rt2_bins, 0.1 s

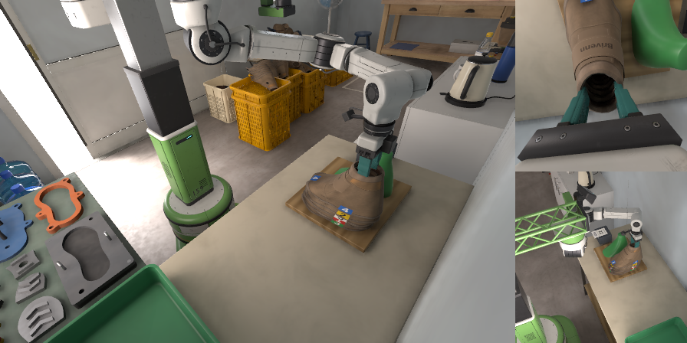R 785 126 228, 0 0 -100, -1 100 0, 46. Base. Camera 987 -451 701, -58 51 -63, 71 70 -9

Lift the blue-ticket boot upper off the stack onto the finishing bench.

0 128 128 133 128 128 128 115 128 128 128
